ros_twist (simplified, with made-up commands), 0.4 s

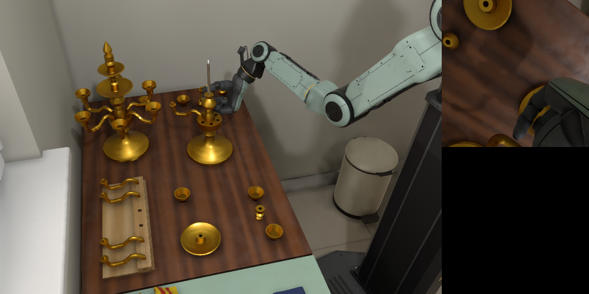R 371 -602 137, 95 -24 -20, -17 15 -97, 8, tips 23 37 129, 25 74 130, 8 54 77, -13 51 69. Base. Camera 818 476 1009, -32 -66 -68, -90 43 0

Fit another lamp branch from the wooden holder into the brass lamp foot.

twist: {linear: {x: -0.038, y: 0.013, z: 0.016}, angular: {x: 0.00, y: 0.09, z: 0.12}}
gripper: {position: 0.013}
thumb: {thumb_x: 0.000, thumb_y: 0.003, thumb_z: 0.000}
index: {index_x: -0.003, index_y: -0.003, index_z: 0.001}
middle: {middle_x: 0.000, middle_y: 0.000, middle_z: 0.018}
ring: {ring_x: 0.000, ring_y: -0.005, ring_z: 0.017}
cmd_vel: {linear: {x: 0.000, y: 0.000}, angular: {z: 0.000}}
